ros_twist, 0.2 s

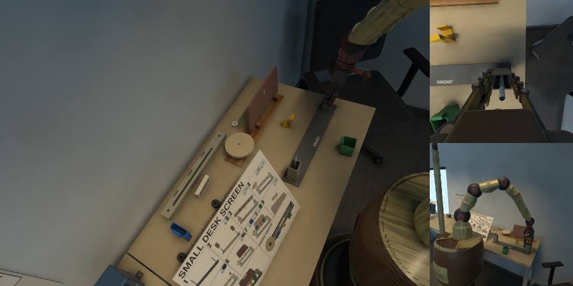R 444 -459 75, 14 -1 -99, 1 -100 1, 41. Base. Camera 306 396 929, 43 -42 -80, -83 -52 -18

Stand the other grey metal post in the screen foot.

twist: {linear: {x: 0.000, y: 0.000, z: 0.000}, angular: {x: 0.00, y: 0.00, z: 0.00}}
gripper: {position: 0.062}
cmd_vel: {linear: {x: 0.000, y: 0.000}, angular: {z: 0.00}}
